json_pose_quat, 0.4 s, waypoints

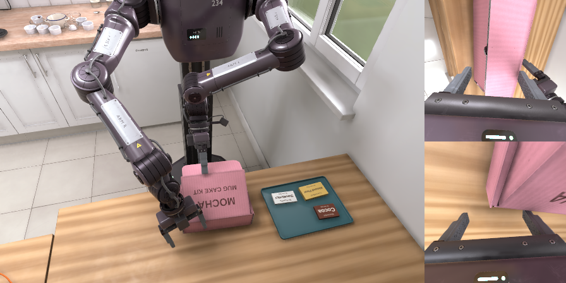R 631 -176 62, 23 22 -95, -25 95 15, 100. L 442 -85 134, 59 -5 -81, 80 -6 59, 86. Base. Camera 989 -203 849, -66 18 -73, 24 97 2
{"right": {"position": [0.631, -0.176, 0.062], "rotation": [0.128, -0.117, 0.980, 0.094], "gripper": 0.100}, "left": {"position": [0.442, -0.085, 0.134], "rotation": [0.229, 0.698, 0.644, 0.212], "gripper": 0.086}, "base": [0.000, 0.000, 0.000]}

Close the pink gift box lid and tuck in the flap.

{"left": {"position": [0.440, -0.084, 0.154], "rotation": [0.064, 0.731, 0.677, 0.056]}}
